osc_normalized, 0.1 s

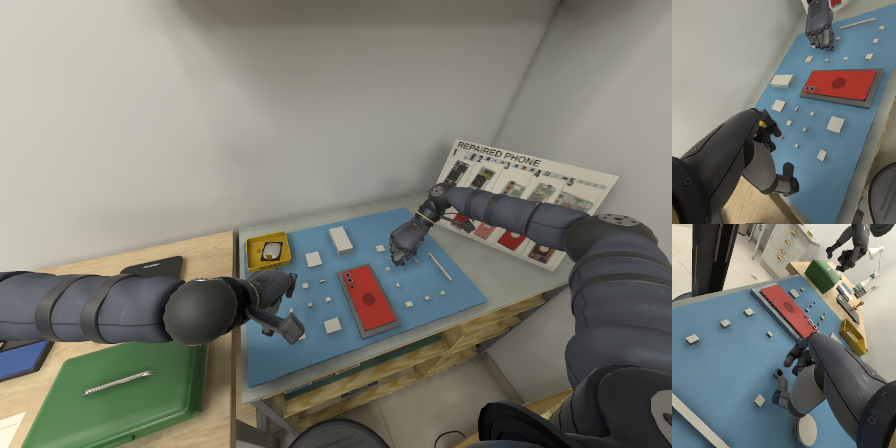R 493 -323 910, -2 4 -100, -33 94 5, 8, tips 17 31 107, 18 64 108, 7 44 75, -10 40 66, -21 39 59. L 369 32 1014, 0 0 -100, -86 51 0, 28, tips 16 -17 107, 16 -77 107, 6 -43 74, -10 -40 66, -21 -39 60. Base. Camera 131 -20 1458, 71 -18 -68, -24 -97 0

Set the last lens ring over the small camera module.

[-0.001, 0.005, -0.015, 0.000, 0.000, 0.000, 0.82, 0.000, 0.000, 0.000, 0.000, 0.000, 0.000, 0.000, 0.000, 0.000, 0.000, 0.000, 0.000, 0.000, 0.000, 0.000, 0.000, 0.000, 0.000, 0.000, 0.000, 0.000, 0.42, 0.000, 0.000, 0.000, 0.000, 0.000, 0.000, 0.000, 0.000, 0.000, 0.000, 0.000, 0.000, 0.000, 0.000, 0.000, 0.000, 0.000, 0.000]
